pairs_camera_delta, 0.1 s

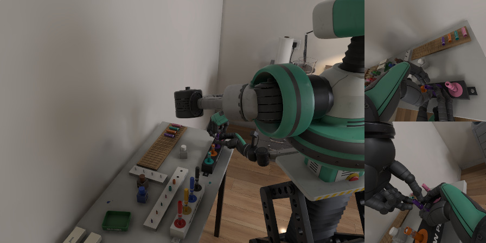R 163 87 1290, -95 6 30, 23 -53 82, 7, tips 14 35 124, 22 57 125, 5 57 125, -10 43 56, -22 42 51. L 160 54 1271, 0 85 53, 100 -4 6, 20, tips 15 -29 124, 24 -64 125, 6 -65 125, -9 -40 66, -21 -39 59. Base. Camera 840, 0 -84 -54

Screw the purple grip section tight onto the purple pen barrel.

R: position x=+0 y=+1 z=+0 grip=-7 thumb thumb_x=+2 thumb_y=+26 thumb_z=-11 index index_x=-2 index_y=-15 index_z=-7 middle middle_x=+0 middle_y=-14 middle_z=-7 ring ring_x=+0 ring_y=+0 ring_z=+0 little little_x=+1 little_y=+0 little_z=+0 | L: position x=+2 y=-1 z=+0 rotation rx=-0.1 ry=+0.1 rz=+0.0 grip=-1 thumb thumb_x=+0 thumb_y=+0 thumb_z=+0 index index_x=+0 index_y=+0 index_z=+0 middle middle_x=+0 middle_y=+0 middle_z=+0 ring ring_x=+0 ring_y=+0 ring_z=-1 little little_x=+0 little_y=+0 little_z=+0 | base forward=+0 left=+0 turn_left=+0.0
